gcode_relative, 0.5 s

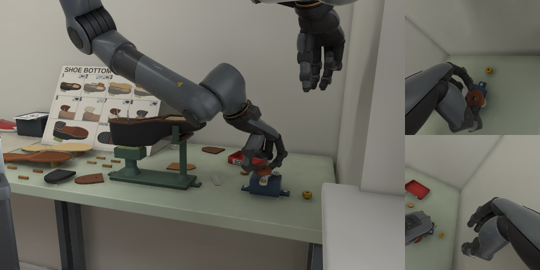R 463 -123 272, -1 0 -100, 97 23 -1, 32, tips 17 22 124, 26 71 125, 6 71 124, -13 40 66. L 441 -26 70, 0 0 -100, -100 2 0, 16, tips 17 -23 108, 26 -67 109, 6 -44 68, -13 -40 60. Camera -98 -533 338, 57 78 -25, 81 -59 1

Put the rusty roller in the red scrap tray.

T1 G91 G1 X0.3 Y-0.1 Z0.1 A0.0 B0.0 C0.0 S32.3
T2 G91 G1 X55.0 Y75.9 Z6.3 A0.3 B7.9 C-3.8 S1.1
T2 M100 (middle) 0.0 -0.6 -3.0
T2 M100 (ring) -0.1 -1.4 -2.6
